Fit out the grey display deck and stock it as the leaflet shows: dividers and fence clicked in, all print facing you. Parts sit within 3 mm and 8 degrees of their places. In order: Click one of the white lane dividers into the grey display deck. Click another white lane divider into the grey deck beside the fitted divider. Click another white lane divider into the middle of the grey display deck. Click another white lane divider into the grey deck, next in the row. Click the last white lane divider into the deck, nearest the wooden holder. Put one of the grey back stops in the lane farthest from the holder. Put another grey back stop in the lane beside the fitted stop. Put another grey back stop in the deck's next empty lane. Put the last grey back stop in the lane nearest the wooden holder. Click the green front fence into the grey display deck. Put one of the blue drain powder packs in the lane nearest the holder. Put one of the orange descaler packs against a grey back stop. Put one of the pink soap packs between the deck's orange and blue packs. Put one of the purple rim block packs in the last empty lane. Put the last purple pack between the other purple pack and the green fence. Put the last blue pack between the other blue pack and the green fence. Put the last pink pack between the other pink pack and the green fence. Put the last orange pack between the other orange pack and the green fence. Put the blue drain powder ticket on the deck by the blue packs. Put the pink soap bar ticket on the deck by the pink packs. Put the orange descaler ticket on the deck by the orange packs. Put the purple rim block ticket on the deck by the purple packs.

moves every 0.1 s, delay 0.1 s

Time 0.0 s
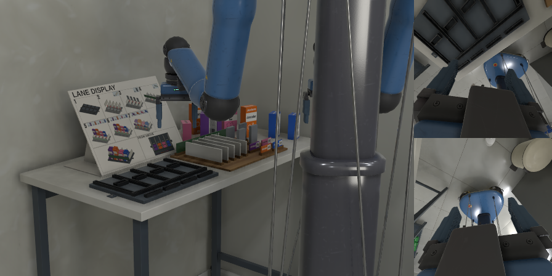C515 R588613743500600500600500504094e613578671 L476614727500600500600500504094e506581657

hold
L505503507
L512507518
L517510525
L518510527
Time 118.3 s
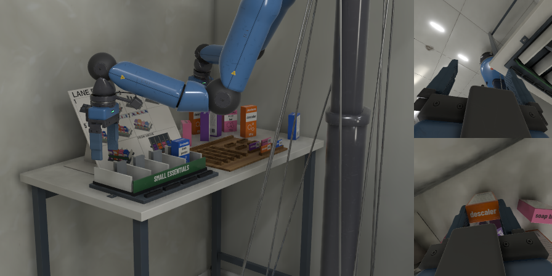C515 R488634899486597520580499559057e537565820 L430619668500600500526500597094e508579668

R497472492500499501500
R493470483499499501500
R488468469498498500500
R484467456498496500500
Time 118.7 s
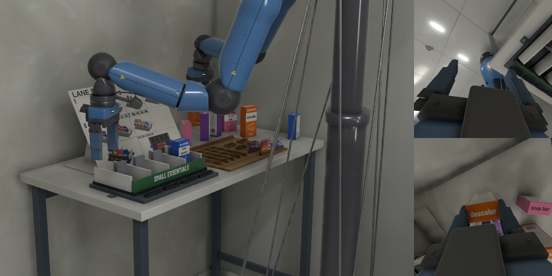C515 R486622894485597519580501560056e538568814 L430619668500600500526500597094e508579668

R483470448499493501500
R484472444499491501500
R486474441499489500500
R488477440500487500500
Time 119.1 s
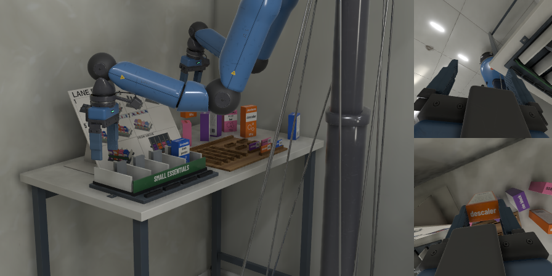C515 R480610874483597516574502567057e539573804 L430619667500600500526500597094e508579668

R490481440500487500500
R490483439501487500500
R490486438501488501500
R491488437501489501500
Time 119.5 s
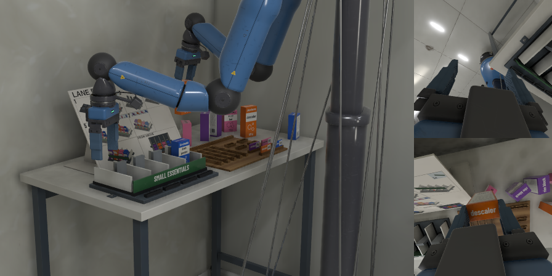C515 R475601847480597514560501580056e542578792 L430619668500600500526500597094e508579668

R491490437502492502500
R490492436501494502500
R490493436501495502500
R490495437501497502500
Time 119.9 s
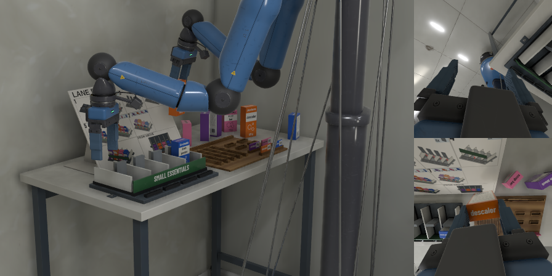C515 R471596816476596514548499588056e548582779 L430619667500600500526500597094e508579668

R489497437500499502500
R488498436499500502500
R487499437499501502500
R486501437499502501500
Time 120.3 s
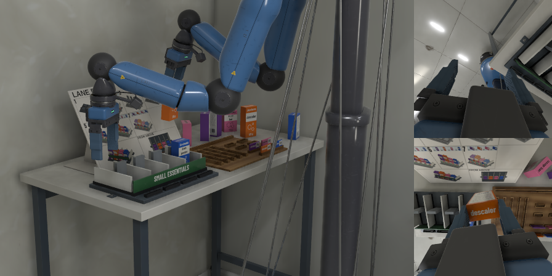C515 R467595791473595515547499588056e550582774 L430619667500600500526500597094e508579668

R485504437499503501500
R485507437499504500500
R484511439498505498500
R483517441498506497500
